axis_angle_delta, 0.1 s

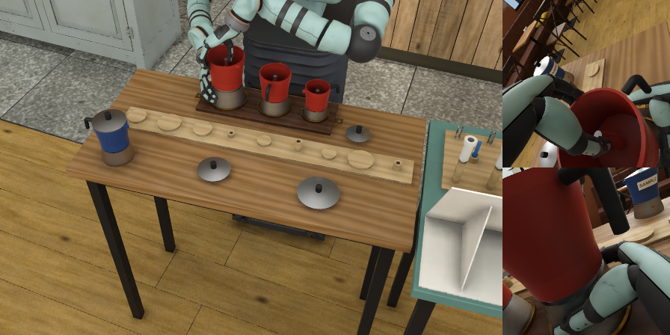R 375 -124 844, 35 87 -34, 93 -38 -1, 81, tips 12 -10 103, 18 89 104, 4 91 104. L 391 -137 944, -4 -1 -100, -63 78 2, 49, tips 13 -8 105, 17 -69 105, 3 -69 105. Base. Camera 1501 292 1788, -66 -20 -73, -28 96 -1

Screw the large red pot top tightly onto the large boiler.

right position: 0.1 0.0 0.0; rotation: -0.43 -0.57 0.70 0.2; gripper: 7.2; thumb: -0.1 3.1 0.3; index: 0.0 -1.5 0.3; middle: 0.0 -1.4 0.2
left position: -0.3 -0.3 0.0; rotation: 0.00 0.03 -1.00 9.6; gripper: 3.4; thumb: 0.0 -1.7 -0.2; index: 0.0 1.1 -0.1; middle: 0.1 0.5 -0.1
base: 0.0 0.0 0.0
